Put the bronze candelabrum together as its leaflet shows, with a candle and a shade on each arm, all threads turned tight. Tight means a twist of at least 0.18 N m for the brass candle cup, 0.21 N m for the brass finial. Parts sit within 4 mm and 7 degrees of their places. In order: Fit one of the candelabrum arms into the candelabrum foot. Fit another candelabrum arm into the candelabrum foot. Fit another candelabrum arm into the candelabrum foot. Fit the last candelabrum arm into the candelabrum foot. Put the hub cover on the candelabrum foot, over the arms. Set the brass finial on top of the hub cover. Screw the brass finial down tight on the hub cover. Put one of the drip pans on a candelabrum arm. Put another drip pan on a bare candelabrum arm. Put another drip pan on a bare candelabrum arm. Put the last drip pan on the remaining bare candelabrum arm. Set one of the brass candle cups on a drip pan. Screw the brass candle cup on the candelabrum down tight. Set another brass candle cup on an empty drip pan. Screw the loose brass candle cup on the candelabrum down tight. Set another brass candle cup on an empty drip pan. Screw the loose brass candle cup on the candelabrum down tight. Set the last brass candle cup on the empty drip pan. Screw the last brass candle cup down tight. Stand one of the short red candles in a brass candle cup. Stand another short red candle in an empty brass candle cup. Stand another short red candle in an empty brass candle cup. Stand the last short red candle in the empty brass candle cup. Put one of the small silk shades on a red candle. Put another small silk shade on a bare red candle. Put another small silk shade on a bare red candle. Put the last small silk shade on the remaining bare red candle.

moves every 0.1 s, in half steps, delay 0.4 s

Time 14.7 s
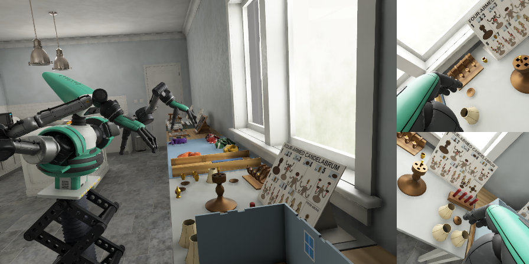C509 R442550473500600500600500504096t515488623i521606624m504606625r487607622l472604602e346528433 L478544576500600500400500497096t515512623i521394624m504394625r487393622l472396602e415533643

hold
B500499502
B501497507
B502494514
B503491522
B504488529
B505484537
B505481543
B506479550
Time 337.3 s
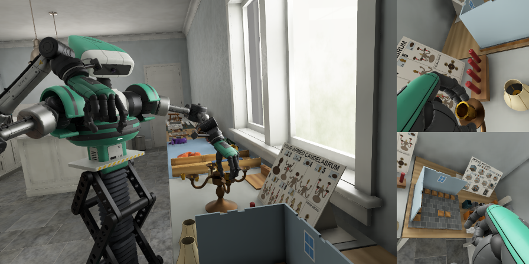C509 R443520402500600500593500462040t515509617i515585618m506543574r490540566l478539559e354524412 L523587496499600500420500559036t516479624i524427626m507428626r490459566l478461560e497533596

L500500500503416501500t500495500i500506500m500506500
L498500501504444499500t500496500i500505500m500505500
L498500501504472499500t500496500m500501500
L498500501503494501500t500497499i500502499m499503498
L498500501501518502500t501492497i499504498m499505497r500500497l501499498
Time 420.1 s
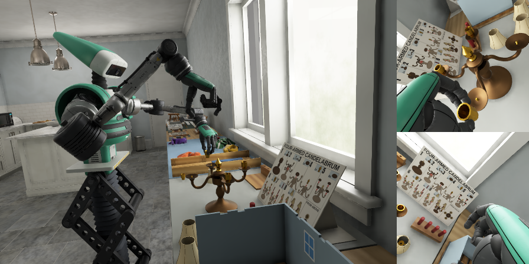C509 R503520449500600500598500522040t515509617i515585618m506543574r490540566l478539559e424524407 L508575562499600500445499584022t515473624i524436626m506436625r490457557l478458551e438521643

L500518500t501494499m500502499r500501501
Lt501495499i499503499l501501501
Lr500501501
Lt500495499r500500501l501501501
L500500500t500494498
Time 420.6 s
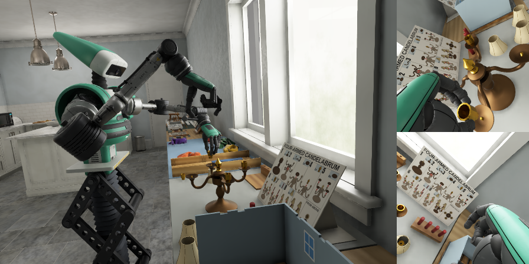C509 R503520449500600500598500522040t515509617i515585618m506543574r490540566l478539559e424524407 L510577556498600500447499585022t515473625i524436626m506436625r490457557l478458552e442522639

L500508500t500493498i500504499
L499516503l500499500
L499520503499500503500t501490498i499506499m500504499r500499499l500499499
L500520500t501489497i499506498m500505498r500499498
L500516500i499507498l500499498
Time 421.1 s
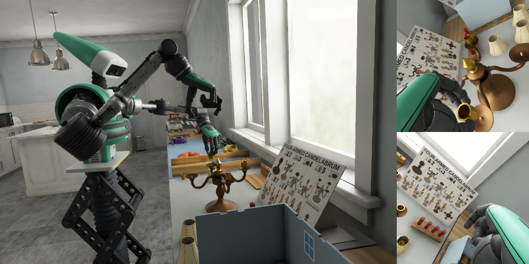C509 R503520449500600500598500522040t515509617i515585618m506543574r490540566l478539559e424524407 L510578556499600500447499585022t515473624i524436626m506436625r490458559l479460553e442522639

L500514500t501490498
Lr499500499
hold
hold
L500502500t501490498i499505499m500504499
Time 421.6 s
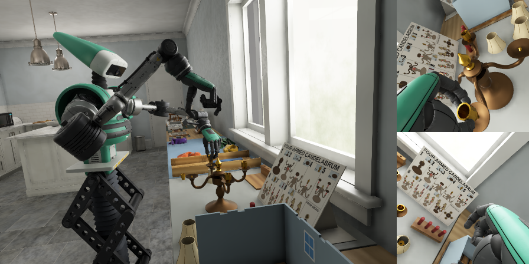C509 R503520449500600500598500522040t515509617i515585618m506543574r490540566l478539559e424524407 L510582556498600500447499585021t515473624i524436625m506436625r490457557l478458551e442524639

L500504500t501491498
L498506501
L498506501t501492498m500503499
L500508500t501493499i499505499l500500501
L500508500t501494499i499504499r500500501l501501501
L500508500m500502499l501501502
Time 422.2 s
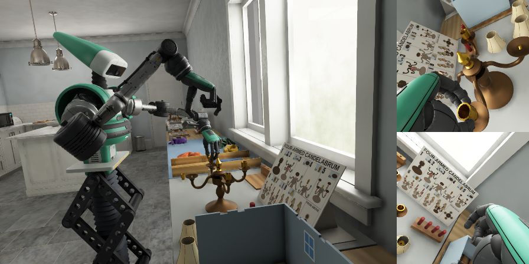C509 R503520449500600500598500522040t515509617i515585618m506543574r490540566l478539559e424524407 L510583556498600500447499585022t515473624i524436626m506436625r489457556l478458551e442524638

L500506500t500494499r500501502
L500504500t500495499i499503499r500501502
Lr500501502l500501502
Lm500501500
Lt500494499m500502500
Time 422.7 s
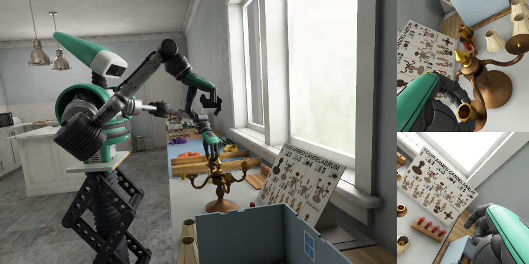C509 R503520449500600500598500522040t515509617i515585618m506543574r490540566l478539559e424524407 L510586556497600500447499585022t515473625i524436626m506436625r490457557l478459552e442525638

Lt501493499i499504499
L500500500500506500500l501499499
L500500500500518500500r500500499
L500502500500546500500t500495499i500504499
L500502500500574500500r500500501l500500501
L500502500500590500500t499496499i500503499m500501500
L500502500500594500500t499497499l501501502e545506444
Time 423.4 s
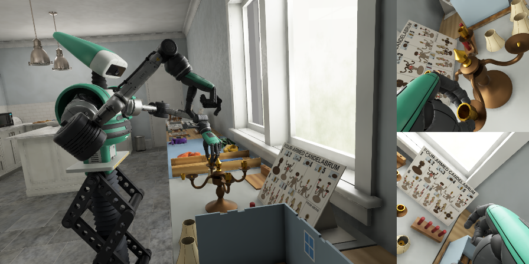C509 R503520449500600500598500522040t515509617i515585618m506543574r490540566l478539559e424524407 L510586556498600500450499587022t516473625i523436626m506436626r490459560l478460554e443526638

L500502500500594500500r500500501
L501502502500592500500t499496499
L500502500501592502500t499494499i499505499m500503499
L501500502503592501500t499493499r500500499l500499499
L501500502502590499500t499493498r500500498l500499498e539486417
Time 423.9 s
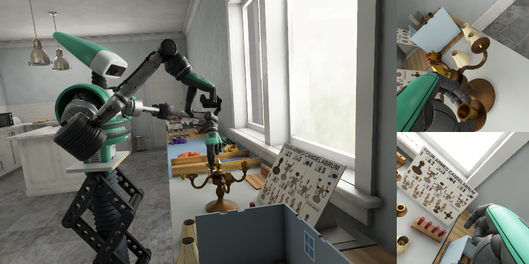C509 R503520449500600500598500522040t515509617i515585618m506543574r490540566l478539559e424524407 L510586556498600501517499599023t516473625i524435626m506436626r490459561l479460555e453528626

L501502502502582499500t499495499i499504499l500500499
L499500503502558499500t500499500i500502500m500501500r500500501l500501500
L501500502503532501500t500501500i500500499m500499500l500500501
Lt500502500i500499500l501500501
L501502502500504500500t500502500i500498500m500498500
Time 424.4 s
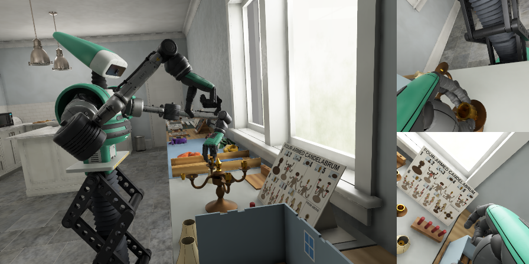C509 R503520449500600500598500522040t515509617i515585618m506543574r490540566l478539559e424524407 L509586556500600502583499556022t516472624i524435626m506436626r490459560l478459554e463527606

Lt500503500i500498500m500498500
Lt500506500i500494500m500493500r500500501l500500501
Lt500504500m500492499r500500502l500500502
L500498500t499502500m500495499
L500498500500498500500i500499500m500499500r500500502l500500502
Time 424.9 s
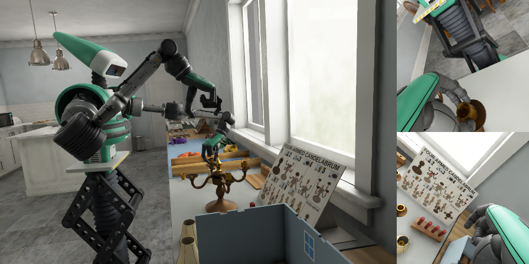C509 R503520449500600500598500522040t515509617i515585618m506543574r490540566l478539559e424524407 L509586556500600502593499537027t516475625i524433626m506433626r490459561l479460555e464527602

L500498500497492499500m500501500r500500502
L500498500496482501500
L498498501497450499500r500501501l500500501
L498500501500416500500r500501501e469508580
L499498503500396500500
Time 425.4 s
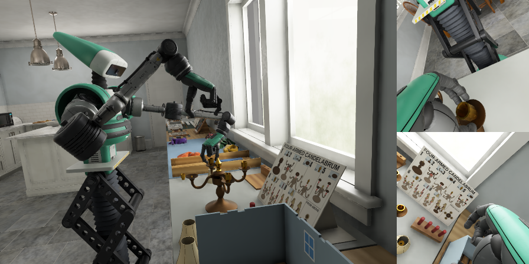C509 R503520449500600500598500522040t515509617i515585618m506543574r490540566l478539559e424524407 L510586556500600502592499538037t515479625i524427626m506427626r490459564l478460558e464527603

L499498503497392499500l501501501
L498498501497392499500e443498595
L499500498499394498500
L499498498499396498500
L497500499497398499500
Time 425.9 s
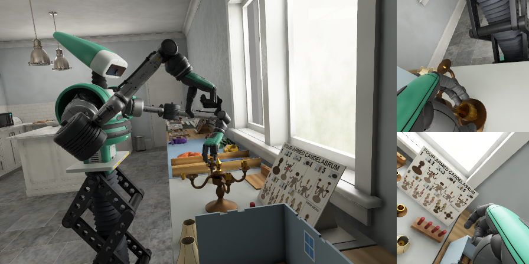C509 R503520449500600500598500522040t515509617i515585618m506543574r490540566l478539559e424524407 L510586556500600501553499585037t515479625i524427626m506427625r490460565l478460559e455529621

L497498499497404499500
L499498498497412499500
L498498497500414500500e480518513
L499500498500410500500e482552498
L502500499500402500500
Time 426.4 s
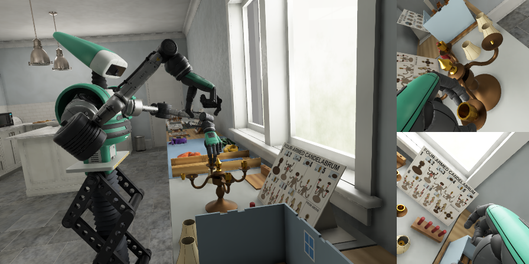C509 R503520449500600500598500522040t515509617i515585618m506543574r490540566l478539559e424524407 L510586556500600501464499593037t515479625i524427626m506427625r490460566l479461560e443525638

L503498501500396500500
L503500501502396499500
L502500499502404499500
L500500500503420501500
L500500500503446501500
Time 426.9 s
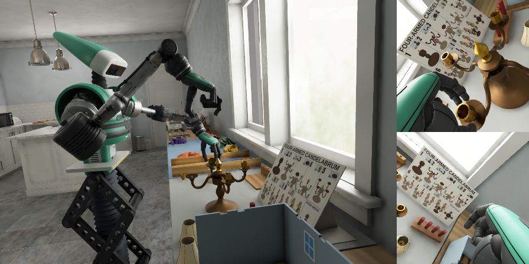C509 R503520449500600500598500522040t515509617i515585618m506543574r490540566l478539559e424524407 L510586556500600500407500538037t515479625i524427626m506427625r490460566l479461560e441534637

L498502501501470502500
hold
hold
hold
hold
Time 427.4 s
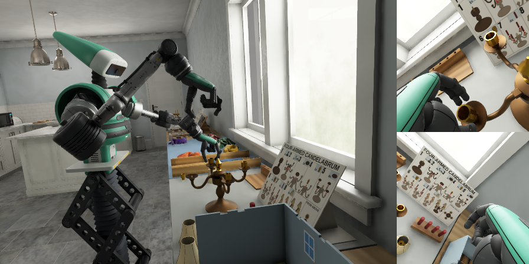C509 R503520449500600500598500522040t515509617i515585618m506543574r490540566l478539559e424524407 L510586556501600500404501471037t515479625i524427626m506427625r490460566l479461560e447540626

L498500501500486500500
L497500502500472500500t500497500i500504500m500503500
L497500499500464500500t500494500i500507500m500505500
L499500498502466499500i500507500m500505500
L499500498502478499500t500495500i500505500m500505500
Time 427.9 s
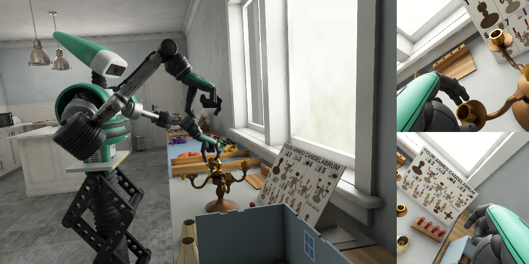C509 R503520449500600500598500522040t515509617i515585618m506543574r490540566l478539559e424524407 L510586556500600500406500465037t515479625i524427626m506427625r490460566l479461560e448541625

Lt500498499i499503499m500501499
L498500501501506502500t500494499i499505499m500502499r500500499l500500499
L498500501501520502500t501490497i499506498m500504498r500500497l501500497e498488518
L499500503498550501500t501491498
L499500503498580501500t500491498i499507498m500504499r500500497l501500497
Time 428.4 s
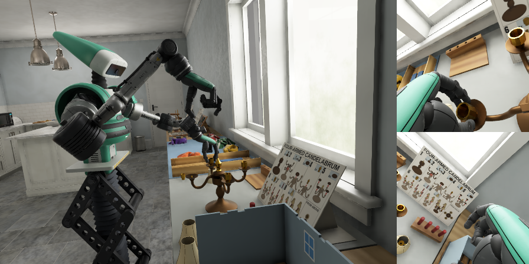C509 R503520449500600500598500522040t515509617i515585618m506543574r490540566l478539559e424524407 L509586556501600500416501445024t515473625i524434626m506433625r490460566l479461560e450543620

L498498501500598500500t500490497r500500497l501500497
L498498501499604498500t500488497i499508498m500504499e458464563
L498500501497604499500t500487496m500505498r500500497l500500498
L500498500497602499500t500486496i499509497m500506498l500500498
L500498500497598499500t500487496r500499497
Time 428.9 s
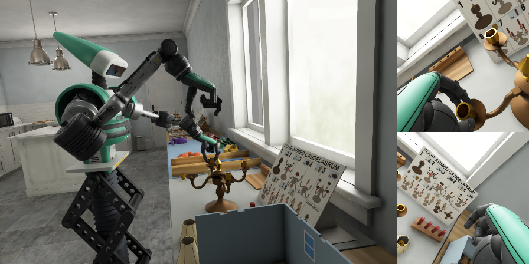C509 R503520449500600500598500522040t515509617i515585618m506543574r490540566l478539559e424524407 L509586556499600501400500493022t516471624i524435625m506434625r490460562l479461556e444538631

L500498500497592499500l500499498e502468511
L501498502497590499500
L503498501499590498500
L502498499500594500500i498508498r499499499l500499499
L502498499500598500500
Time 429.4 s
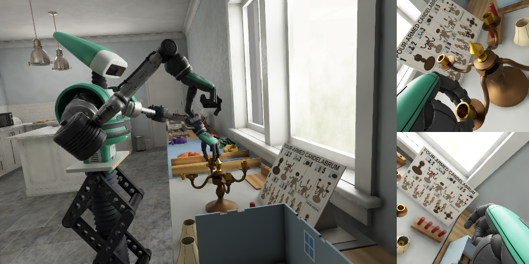C509 R503520449500600500598500522040t515509617i515585618m506543574r490540566l478539559e424524407 L509586556500600501431499573021t515471624i525436625m506434625r490459558l479461552e439530639

L502498499498602501500
L500500500498604501500r500498499l500499500
L499498498500604500500
L499498498502604499500e556486411
L499498498502600499500e553474410
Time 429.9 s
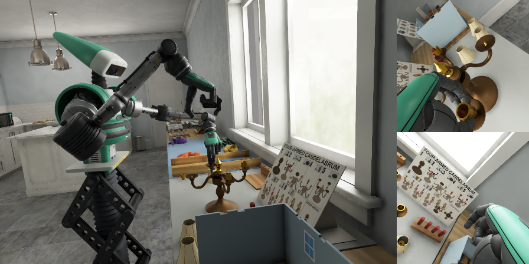C509 R503520449500600500598500522040t515509617i515585618m506543574r490540566l478539559e424524407 L509586556500600500509500600021t516471624i524435625m506435624r490458556l478459551e448532630

L499498498501592502500
L499498498503572501500t499493498i499504499m500503499
L499498498503546501500t500499500i500499500m500499500
L497498499503522501500t500501500
L498498501t500501500i500499500m500498500
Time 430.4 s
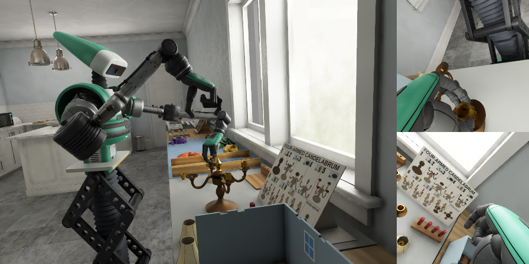C509 R503520449500600500598500522040t515509617i515585618m506543574r490540566l478539559e424524407 L509586556500600499583500556021t516471624i524435625m506435624r490457556l478458551e461529609

Lt499501500i500498500m500498500
L500500500t499502500i500497500m500497500
Lt499505500i500495500m500496500r500502504l501502502
Lt499504500r500501503l501503503
Li500497500m500497501r500502507l500502505
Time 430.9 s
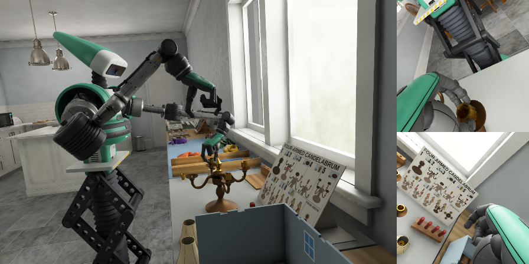C509 R503520449500600500598500522040t515509617i515585618m506543574r490540566l478539559e424524407 L509586556500600500593500537026t516474624i524433625m506433625r490457556l478458551e463528603

L500500500500498500500r500501505
L500500500500490500500r500500504l500500503
L501500502499466498500r500500502
L501500502499434498500r500500502l501500502e478506565
L499500503500410500500
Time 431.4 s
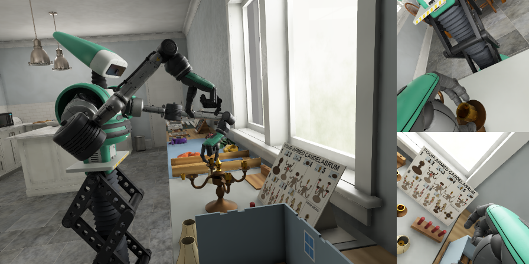C509 R503520449500600500598500522040t515509617i515585618m506543574r490540566l478539559e424524407 L509586556500600500593500538035t515478624i524428625m506428625r490459563l478461556e463528602

L499498503500400500500l501500502
L498498501498398501500r500501501l500500501e446506593
L498498501497398499500l500500501
L498500501499398498500
L498500501499398498500
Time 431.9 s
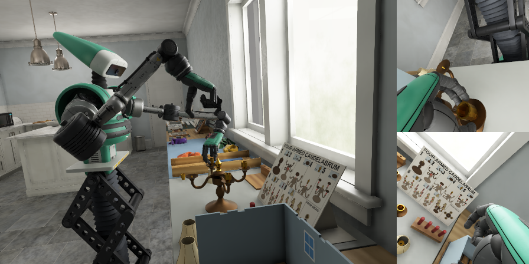C509 R503520449500600500598500522040t515509617i515585618m506543574r490540566l478539559e424524407 L510586556500600501556499583036t515478624i524428625m506428626r490459565l479461559e457530618

L497498499497402499500
L497498499497408499500
L497498499498410501500
L496500498500408500500e478526510
L499500498500406500500
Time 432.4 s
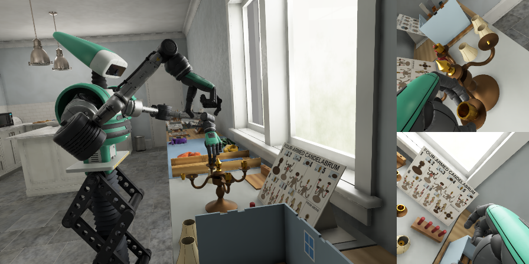C509 R503520449500600500598500522040t515509617i515585618m506543574r490540566l478539559e424524407 L509586557500600501470499595036t515478624i524428625m506428626r490460566l479461560e443529636

L500500500500402500500
L503498501500398500500
L502500499502398499500
L502500499502400499500t500497500i500504500m500504500
L500500500503406501500t500496500i500505500m500506500
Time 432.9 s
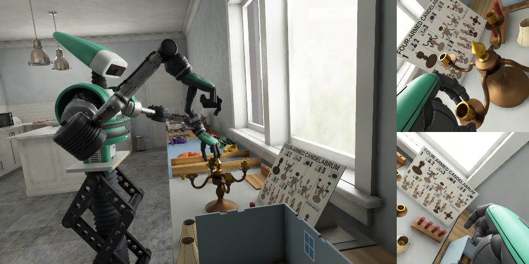C509 R503520449500600500598500522040t515509617i515585618m506543574r490540566l478539559e424524407 L509586556499600500409500542036t515478624i524428625m506428626r490460566l479461560e439533638

L500500500503416501500t500496500i500505500m500506500e540524433
L500500500503442501500t500496500i500505500m500505500
L498500501501470502500t500497500
L498502501501496502500t500499500m500501499
L498502501501518502500t500496499i499502499m500503498r500500499l500500499
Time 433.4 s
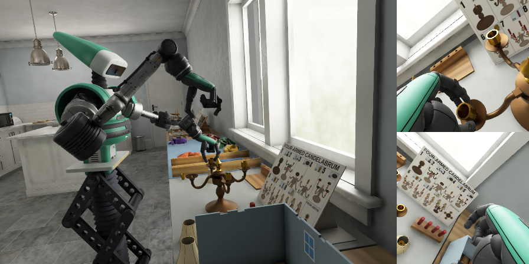C509 R503520449500600500598500522040t515509617i515585618m506543574r490540566l478539559e424524407 L509586556501600499408500460027t515475624i524432625m506433626r490460566l479461560e448542624

L498500501501552502500t501490498i499505499m500506498r500500497l501500498
L498500501501582502500t501487497i499507498m500507498l501500497
L498500501500598500500t501487497m500507498r500500497e460464570
L498500501498602501500t500486496i499507498m499508497r500500497l501500497
L498500501498602501500t500488496m499507497r500500497
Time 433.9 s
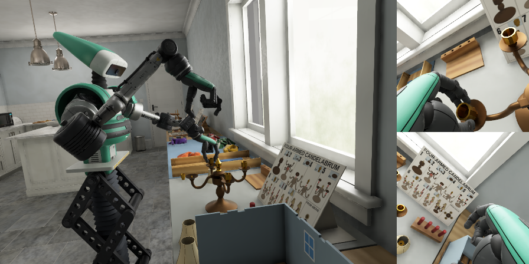C509 R503520449500600500598500522040t515509617i515585618m506543574r490540566l478539559e424524407 L509586556500600500407500464022t516473624i524435625m506435625r490460565l479461559e448541625

L498500501497602499500t499490497i499506498m500506498r500500497l500500498
L498500501497598499500r500500497l500500498e492470520
L500500500497594499500l500499498
L500498500497592499500t500489497r500499498l500499498
L500498500498592501500
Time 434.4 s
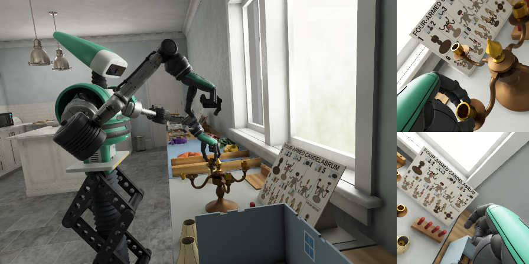C509 R503520449500600500598500522040t515509617i515585618m506543574r490540566l478539559e424524407 L509586556500600501413499549021t516472624i524435625m506436625r490460560l479461555e439533638

L501500502500594500500
L500500500500598500500t500488497i499507498m500507497r499499499l500499499e546506450
L500500500500600500500
L500500500500602500500
L500498500500602500500t499488497r500498499l500499499
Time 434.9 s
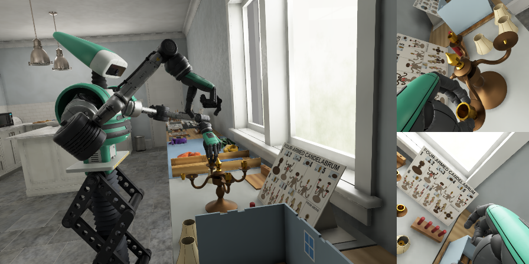C509 R503520449500600500598500522040t515509617i515585618m506543574r490540566l478539559e424524407 L509586556500600501478499598021t516472624i524436625m506435625r491460558l479460552e444532635

L500500500500602500500e554484412
L500500500500596500500
L500498500500588500500t500489497i499505499m500506498e537476418
L500498500502566499500t500495499i499502499m500503499
L500498500502540499500t500501500i500499500m500499500
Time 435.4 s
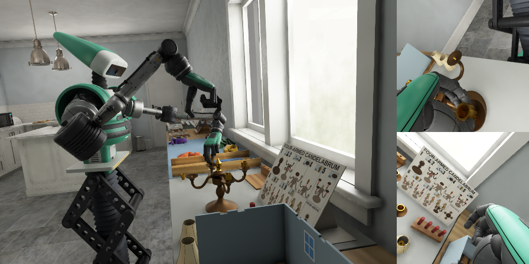C509 R503520449500600500598500522040t515509617i515585618m506543574r490540566l478539559e424524407 L509586556500600500563500578021t515472624i524436625m506436625r490457556l478458551e458531616

L500500500502518499500
Lt499501500i500499500m500498500
Lt499502500i500498500m500498500
Lt499504500i500496500m500496500
Lt499504500i500495500m500495500r500502504l501502503
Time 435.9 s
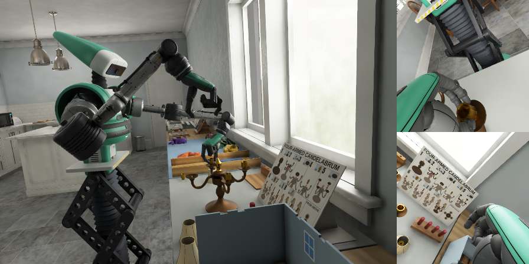C509 R503520449500600500598500522040t515509617i515585618m506543574r490540566l478539559e424524407 L509586556500600500593500538024t516474624i524435625m506435625r490457556l478458551e463528603

Lr500501504l501502505
Lr500502507l500501504
L498498501500496500500i500499500m500499500l500501505
L500498500500488500500r500501505
L501500502500456500500r500500502
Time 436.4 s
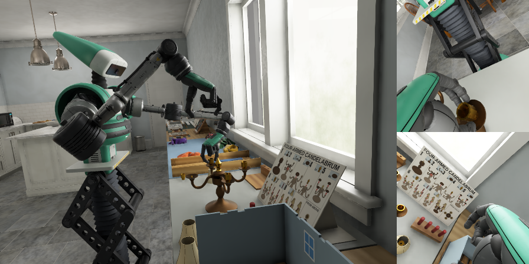C509 R503520449500600500598500522040t515509617i515585618m506543574r490540566l478539559e424524407 L509586556500600500593500537034t515478624i524429625m507429625r490459559l479460553e464528603

L501500502500418500500r500500502l501500502
L499500503500394500500e455516599
L499498503497386499500
L497498502497384499500e438500603
L498498501499384498500
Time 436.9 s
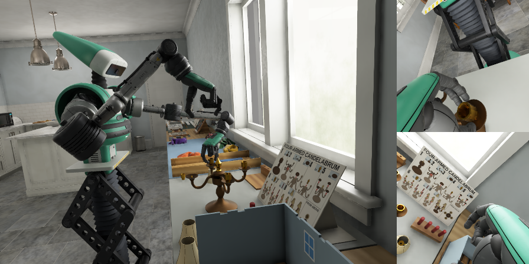C509 R503520449500600500598500522040t515509617i515585618m506543574r490540566l478539559e424524407 L510586556500600501577499563035t515478624i524428625m507428625r490460565l479461559e461530610

L497498499499390498500
L497498499497398499500
L497500499497404499500
L499500498498408501500e472506523
L498500497498410501500e477534508
